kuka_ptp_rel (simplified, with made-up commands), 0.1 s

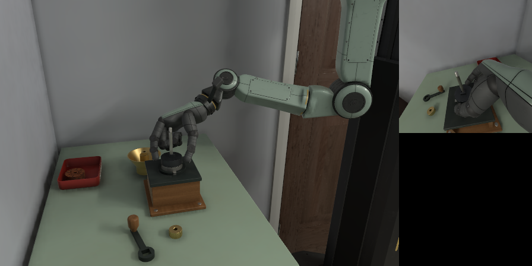R joints 24 -9 110 42 -61 10, 551 -13 117, 29 67 -68, 91 -41 -1, 41, tips 20 14 149, 19 97 150, 8 53 80, -13 51 70. Torso joints 726. Camera 704 761 504, -26 -89 -38, -96 28 0

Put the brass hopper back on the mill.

GRIP(44.9)
SET_middle({middle_x 0.0, middle_y 1.2, middle_z 1.1})
SET_ring({ring_x 0.1, ring_y -1.0, ring_z 2.9})
